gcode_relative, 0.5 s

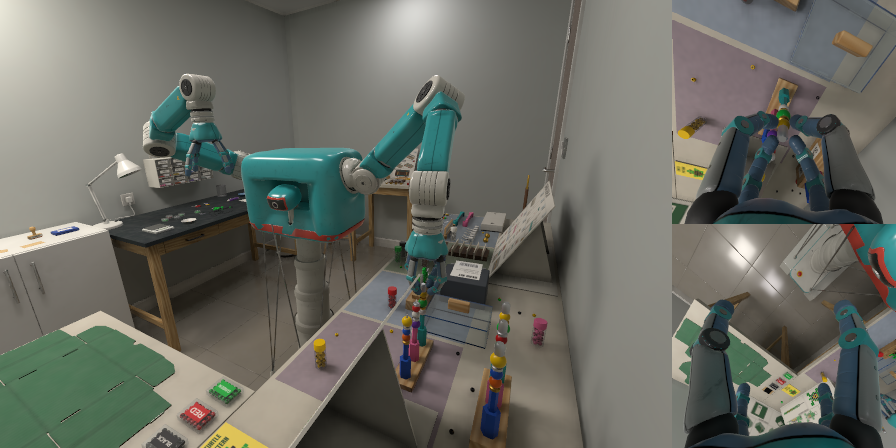R 349 -60 398, 0 0 -100, 0 100 0, 126, tips 0 -73 123, 72 0 123, 0 72 123, -72 0 123. L 323 559 159, 1 -1 -100, -93 37 -2, 22, tips 0 18 123, 18 0 123, 0 -18 124, -18 0 123. Base. Camera 935 734 496, -80 -52 -29, -53 85 -5

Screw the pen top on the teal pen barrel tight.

T2 G91 G1 X0.0 Y-0.5 Z-0.4 A0.2 B0.2 C0.3 S12.5
T2 M100 (thumb) 0.0 -5.0 0.0
T2 M100 (index) -4.9 0.0 0.0
T2 M100 (middle) 0.0 6.1 -1.0
T2 M100 (ring) 5.1 0.0 0.0
